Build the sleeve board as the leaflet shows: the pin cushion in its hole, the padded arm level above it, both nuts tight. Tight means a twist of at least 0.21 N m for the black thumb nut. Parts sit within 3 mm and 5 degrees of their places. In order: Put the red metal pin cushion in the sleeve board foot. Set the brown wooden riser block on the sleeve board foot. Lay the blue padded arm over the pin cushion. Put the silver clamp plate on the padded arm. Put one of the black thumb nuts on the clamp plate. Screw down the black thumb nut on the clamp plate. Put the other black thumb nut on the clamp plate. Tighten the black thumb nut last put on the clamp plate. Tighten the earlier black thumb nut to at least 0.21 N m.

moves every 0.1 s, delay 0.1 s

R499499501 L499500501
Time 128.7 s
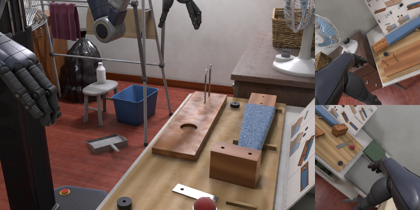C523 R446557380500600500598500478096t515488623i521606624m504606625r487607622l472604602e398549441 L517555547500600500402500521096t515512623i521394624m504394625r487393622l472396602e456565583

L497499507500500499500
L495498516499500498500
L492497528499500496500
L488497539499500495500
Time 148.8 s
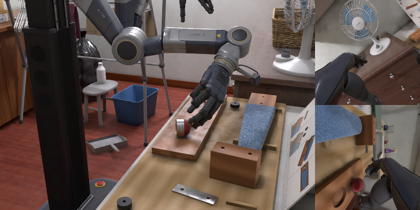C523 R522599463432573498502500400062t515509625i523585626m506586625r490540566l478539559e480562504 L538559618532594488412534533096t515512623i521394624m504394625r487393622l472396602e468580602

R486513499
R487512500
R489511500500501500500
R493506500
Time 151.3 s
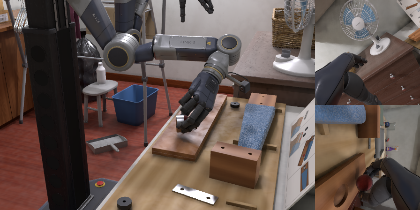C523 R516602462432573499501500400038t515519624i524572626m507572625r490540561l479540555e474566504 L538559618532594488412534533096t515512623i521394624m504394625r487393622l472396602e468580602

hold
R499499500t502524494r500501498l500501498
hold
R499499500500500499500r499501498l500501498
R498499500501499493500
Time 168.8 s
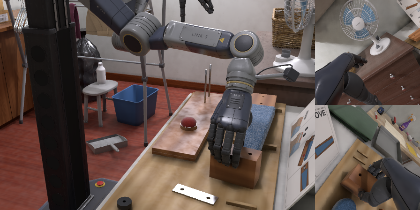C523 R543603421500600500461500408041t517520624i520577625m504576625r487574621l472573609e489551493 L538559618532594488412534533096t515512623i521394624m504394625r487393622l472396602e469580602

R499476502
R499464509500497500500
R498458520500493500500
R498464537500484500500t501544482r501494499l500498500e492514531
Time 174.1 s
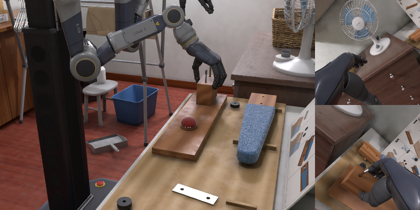C523 R540598524500600502596500473041t515519624i521576625m504575625r487574622l472573609e444578516 L538559618532594488412534533096t515512623i521394624m504394625r487393622l472396602e469580602

hold
R499500500500499500500t500524494i500487498m500493499r501497500l500499500
Rt501500500i500499500m500499500r500499500l500499500
Rt500499500i500501500m500501500r500502500l500502500
Rt500498500i500503500m500503500r500503500l500503500
Rt499498500i500504500m500504500r500504500l500505500
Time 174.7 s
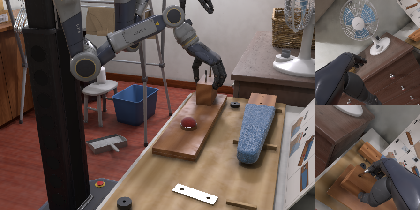C523 R540598524500600501597500474045t515516624i521577625m504576625r488575622l472573609e444578516 L538559618532594488412534533096t515512623i521394624m504394625r487393622l472396602e469580602

Rt500491499i500508500m500508500r500508500l500510500
Rt500485499i500515500m500515500r500515500l500516499
Rt500480500i500521500m500521500r500519500l500519496
Rt500483500i500518499m500519500r500518500l500516494
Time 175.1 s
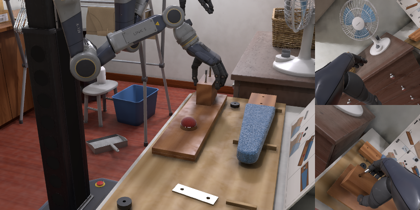C523 R540598524500600502597501474069t515505624i521590626m504589626r488588622l472589609e444578516 L538559618532594488412534533096t515512623i521394624m504394625r487393622l472396602e469580602

Ri500508499m500509499
R499499499t500497500i500499500
R499491499i500499500
R499480500
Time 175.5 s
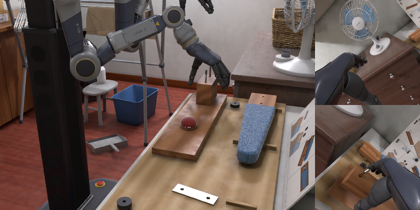C523 R540598524500600501597501474095t515491624i521600626m504602625r487602622l473598606e444578516 L538559618532594488412534533096t515512623i521394624m504394625r487393622l472396602e469580602

R499466500
R499455499
R507456487500501500500
R518465472500502501500
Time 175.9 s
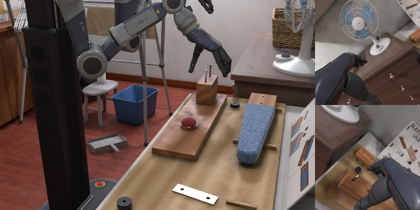C523 R540582524500600502597500474093t515492624i521597627m504602625r487602622l473598606e454575520 L538559618532594488412534533096t515512623i521394624m504394625r487393622l472396602e469580602

R526484460500502501500
R531502453499502500500e525489498
R532511450
R532512450499502499500
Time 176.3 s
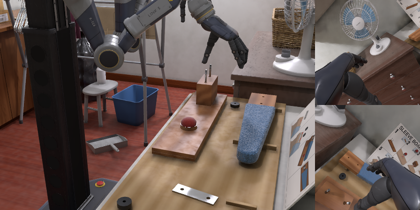C523 R551577509499600501596501471092t515492624i521597627m504602625r487602622l473598605e464571521 L538559618532594488412534533096t515512623i521394624m504394625r487393622l472396602e469580602

R532514450499503499500
R532516452
R525525463499502499500
R515535476
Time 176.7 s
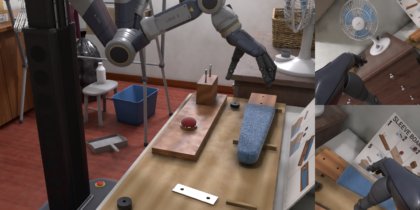C523 R565583487499600501595501469092t515492624i521597627m504602625r487602622l473598605e475565515 L538559618532594488412534533096t515512623i521394624m504394625r487393622l472396602e469580602

R506534488
R501525496
R499515501
hold
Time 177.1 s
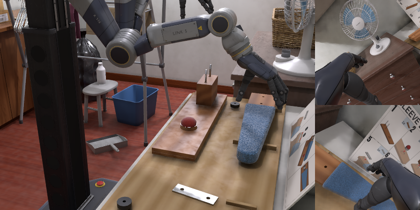C523 R570596480499600500595501467092t515492624i521597627m504602625r487602622l473598605e475566512 L538559618532594488412534533096t515512623i521394624m504394625r487393622l472396602e469580602

hold
hold
R499506501
R499514501
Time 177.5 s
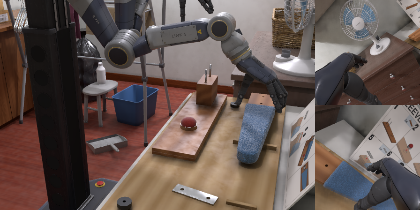C523 R570597481500600500595500467092t515492624i521597627m504602625r487602622l473599605e474566512 L538559618532594488412534533096t515512623i521394624m504394625r487393622l472396602e469580602

R499520501
R499523500
R499520500
R498514500
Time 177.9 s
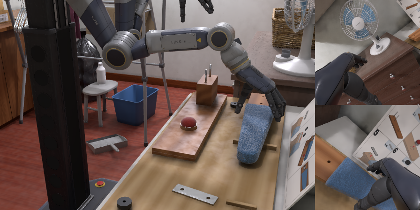C523 R570605481499600500595500467092t515492624i521597627m504602625r487602622l473599605e472568512 L538559618532594488412534533096t515512623i521394624m504394625r487393622l472396602e469580602

R498507500
Ri500504499
Ri500504498
Ri501504498
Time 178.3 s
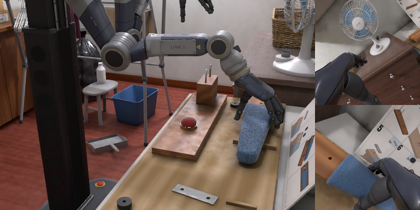C523 R570609481500600500594500467094t515492624i521600626m504602625r487602622l473599605e471568512 L538559618532594488412534533096t515512623i521394624m504394625r487393622l472396602e469580602

Rt500504500i500500499m500495500r500497500l500495502
Rt500505500i500503499m500494500r500496500
R499499500501499500500i500504499m500494501l500495502
Rt500504500m500494501r500496500l499494501
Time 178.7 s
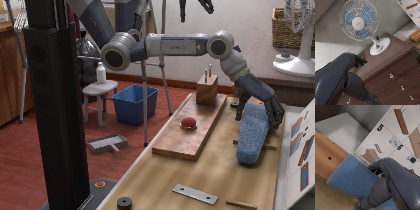C523 R570609481500600500595500467087t515496624i521600626m504597625r488599622l474592608e471568512 L538559618532594488412534533096t515512623i521394624m504394625r487393622l472396602e469580602

R499499499500500499500t500505500m500495500r500496500l499495501
Rt500505500m500495500r500496500l499497500
Rt500505500m500495500r500496500l499505499
Rt500499500m500495500r500496500
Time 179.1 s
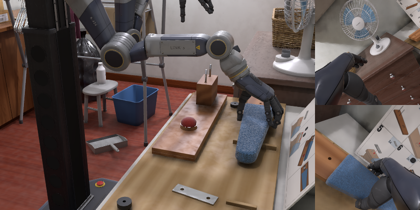C523 R570609481500600500595500468082t515500624i521604625m504590625r488594622l473585610e471568512 L538559618532594488412534533096t515512623i521394624m504394625r487393622l472396602e469580602

Rt500499500m500495500r500496500
Rt500510501i500496502m500498500r500499500l499505498
Rt501529499i500486503m500493499
Rt503546493i499477504m500489498
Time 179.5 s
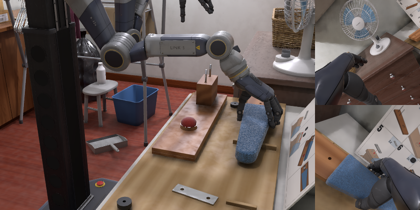C523 R570609481500600500595500468078t515501625i521601626m504588626r488591622l473589609e471568512 L538559618532594488412534533096t515512623i521394624m504394625r487393622l472396602e469580602

Rt503547490i499478502m500484497
Rt503546490i499478502m500479497r500499500l499500500
hold
Rt503546489i500480502
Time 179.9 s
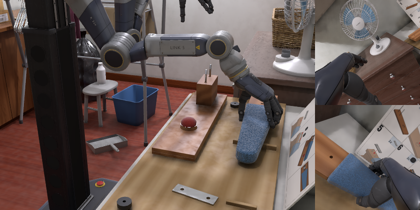C523 R570609481500600501595500468071t515506625i520594627m503590625r488591622l473589609e471568512 L538559618532594488412534533096t515512623i521394624m504394625r487393622l472396602e469580602

R499499500r500499500l500501500
R499495500
R499490500
R500480500
R497472501
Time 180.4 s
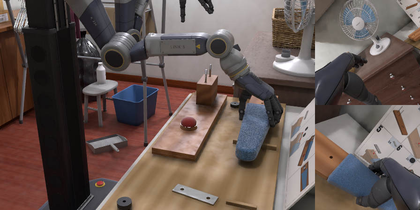C523 R570607481500600501595500468071t516506625i521595627m503590625r488590622l473589609e472568512 L538559618532594488412534533096t515512623i521394624m504394625r487393622l472396602e469580602

R489463503e501499506
R478460505
R468462508
R461466510t501546489m501480497l500501500
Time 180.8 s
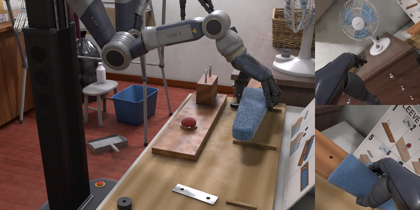C523 R564592482501600500595499468071t516506625i521595627m503590625r488590622l473589609e469569514 L538559618532594488412534533096t515512623i521394624m504394625r487393622l472396602e469580602

R458468510500499501500
R457470510
R457473510
R456475511501499501500
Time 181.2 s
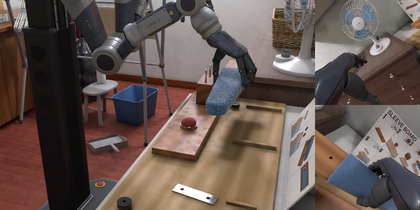C523 R548580486501600500595499468071t514506625i521595627m504590626r488590622l473589609e463572515 L538559618532594488412534533096t515512623i521394624m504394625r487393622l472396602e469580602

R457481511
R461490510500499501500
R474502506t503546489r500494500
R487510502
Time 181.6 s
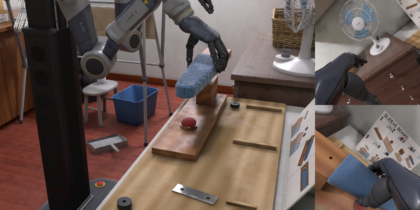C523 R531573491500600500595500469071t514506625i521595627m504590626r488590622l473589609e454576514 L538559618532594488412534533096t515512623i521394624m504394625r487393622l472396602e469580602

R495508500
R498502500
hold
hold
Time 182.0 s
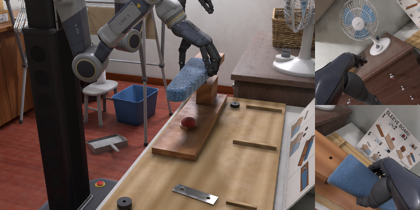C523 R528576491500600500595500470071t515506625i521595627m504590626r488589622l473589609e449577513 L538559618532594488412534533096t515512623i521394624m504394625r487393622l472396602e469580602

hold
hold
R499504500501500499500
R499508500502501499500
R498508499
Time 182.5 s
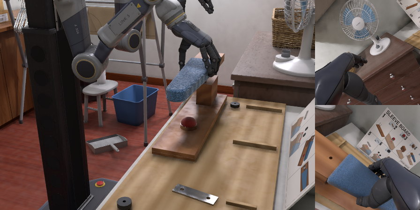C523 R528577492500600501595500470071t515506625i521595627m504590626r488589622l473589609e447578513 L538559618532594488412534533096t515512623i521394624m504394625r487393622l472396602e469580602

R499506500501500500500
R499506500
R499505500
hold
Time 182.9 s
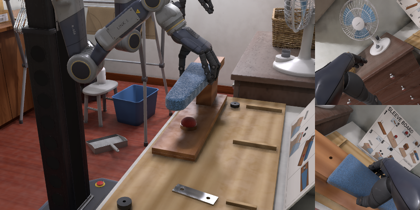C523 R528580492500600503595501469071t515506625i521595627m504590626r488589622l473589609e445578513 L538559618532594488412534533096t515512623i521394624m504394625r487393622l472396602e469580602

hold
hold
R499505500
R499511500499500500500
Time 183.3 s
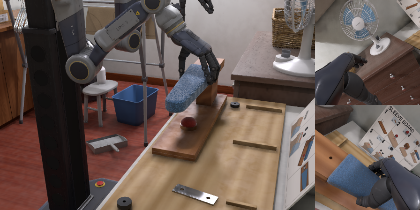C523 R528581492500600503595501469071t515506625i521595627m504590626r488589622l473589609e445578512 L538559618532594488412534533096t515512623i521394624m504394625r487393622l472396602e469580602

R499513500
R499512500
R498511501
R498509501
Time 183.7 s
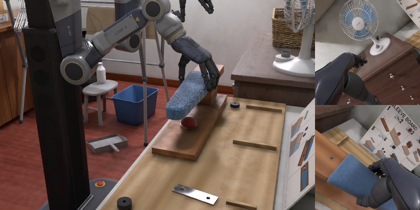C523 R528587491500600502595501469071t515506625i521595627m504590626r488589622l473589609e440579511 L538559618532594488412534533096t515512623i521394624m504394625r487393622l472396602e469580602

R499505500502500499500
R499502499503500498500
hold
R498499499502500499500
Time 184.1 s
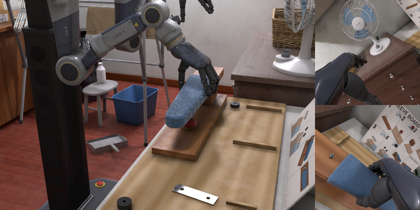C523 R528590492501600504595500469071t515506625i521595627m504590626r488589622l473589609e438580511 L538559618532594488412534533096t515512623i521394624m504394625r487393622l472396602e469580602

R499499499
hold
hold
hold
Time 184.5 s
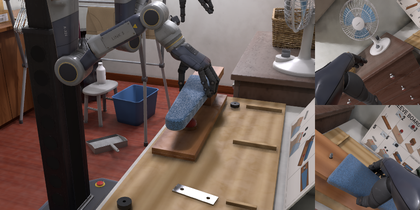C523 R528590491502600506595500469071t515506625i521595627m504590626r488589622l473589609e437580511 L538559618532594488412534533096t515512623i521394624m504394625r487393622l472396602e469580602

hold
hold
R498499499
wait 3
R499500499t500525498i500490501m501490499r500498500
Rt499500500i500499500m500499500r499500500l500501500
Rt500499500i500502500m500502500r500502500
Rt500498500i500503500m500503500r500503500l500503499
